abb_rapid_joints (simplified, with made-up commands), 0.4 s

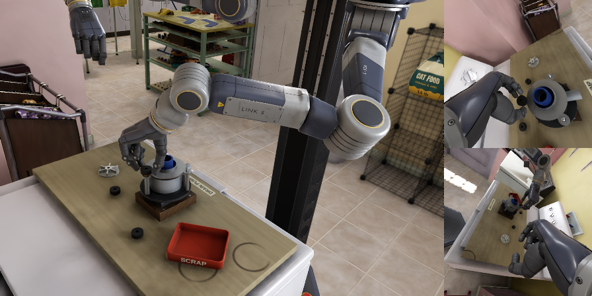R joints 68 93 -84 75 126 -84 -70, 480 -327 273, 0 0 -100, 22 98 0, 16, tips 17 25 107, 17 68 108, 6 43 74, -10 40 66, -22 39 60. L joints 22 67 -72 71 80 -66 -32, 556 3 147, 0 0 -100, -31 95 0, 28, tips 15 -25 124, 24 -68 125, 6 -68 125, -10 -40 64, -21 -39 58. Torso joints 723. Base. Camera 913 550 567, -64 -59 -49, -71 70 7
T_ROB_R: MoveAbsJ [68.1,93.4,-83.5,74.7,126.4,-84.2,-70.1], v10, fine, tool0;
T_ROB_R: g_MoveTo 15.6;
T_ROB_R: Set_thumb [17.1,25.4,106.5];
T_ROB_R: Set_index [17.3,68.5,107.6];
T_ROB_R: Set_middle [6.0,43.4,74.3];
T_ROB_R: Set_ring [-9.7,40.2,65.9];
T_ROB_R: Set_little [-21.5,39.2,59.5];
T_ROB_L: MoveAbsJ [22.0,66.6,-71.7,70.6,80.1,-65.8,-31.8], v10, fine, tool0;
T_ROB_L: g_MoveTo 27.9;
T_ROB_L: Set_thumb [14.6,-25.1,124.0];
T_ROB_L: Set_index [23.6,-68.1,125.3];
T_ROB_L: Set_middle [6.1,-68.0,125.2];
T_ROB_L: Set_ring [-9.7,-39.9,64.4];
T_ROB_L: Set_little [-21.1,-38.8,58.0];
Set_torso [723.4];
Set_base [0.0,0.0,0.0];

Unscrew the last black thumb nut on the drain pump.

T_ROB_R: MoveAbsJ [68.2,93.5,-83.5,74.8,126.5,-84.3,-70.1], v10, fine, tool0;
T_ROB_R: Set_thumb [17.1,24.7,106.6];
T_ROB_R: Set_index [17.2,68.4,107.9];
T_ROB_R: Set_middle [6.0,43.2,74.5];
T_ROB_R: Set_ring [-10.5,40.2,66.0];
T_ROB_R: Set_little [-21.0,38.9,59.7];
T_ROB_L: MoveAbsJ [6.1,73.7,-66.3,38.8,98.4,-89.4,-87.0], v400, fine, tool0;
T_ROB_L: g_MoveTo 28.4;
T_ROB_L: Set_thumb [14.4,-24.7,123.9];
T_ROB_L: Set_index [23.6,-67.4,125.3];
T_ROB_L: Set_middle [6.1,-68.1,125.1];
T_ROB_L: Set_ring [-9.7,-39.9,66.1];
T_ROB_L: Set_little [-21.4,-38.7,59.2];
Set_base [0.1,-0.1,0.0];
